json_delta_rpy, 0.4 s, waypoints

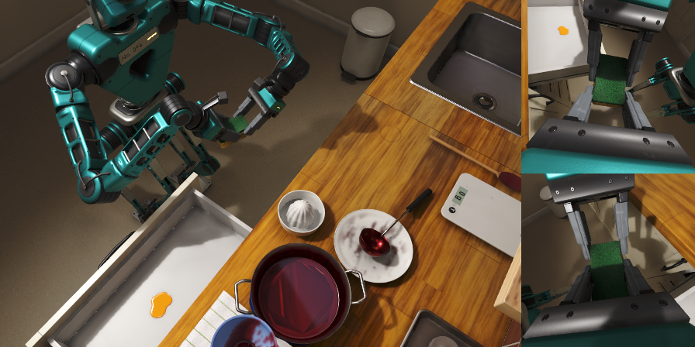R 458 -34 1000, 25 60 -76, 92 -39 0, 55. L 476 6 999, -30 -66 -69, -91 41 0, 52. Camera 919 -557 1910, -29 43 -85, 81 59 2

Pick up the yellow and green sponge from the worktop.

{"right": {"position": {"x": 0.0, "y": 0.0, "z": 0.1}, "grip": 0.56}, "left": {"position": {"x": 0.0, "y": 0.0, "z": 0.1}, "grip": 0.80}}
